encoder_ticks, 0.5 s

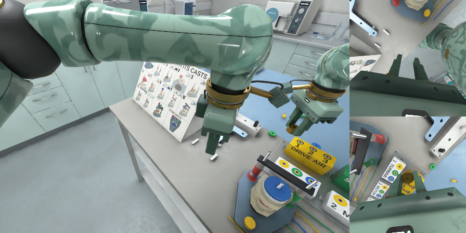R joints 100 66 -90 100 130 -114 -18, 464 -377 173, 1 0 -100, 100 0 1, 29. L joints 116 -2 -92 93 143 -105 15, 354 -88 240, 0 0 -100, -93 36 0, 32. Torso joints 370. Base. Head 0 42. Camera 138 -1 514, 74 0 -67, 0 -100 0
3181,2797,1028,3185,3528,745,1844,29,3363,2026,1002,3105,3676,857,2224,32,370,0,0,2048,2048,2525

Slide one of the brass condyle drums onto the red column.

3337,2766,937,3419,3632,750,2553,22,3363,2026,1002,3105,3675,858,2224,32,370,0,0,2048,2049,2527
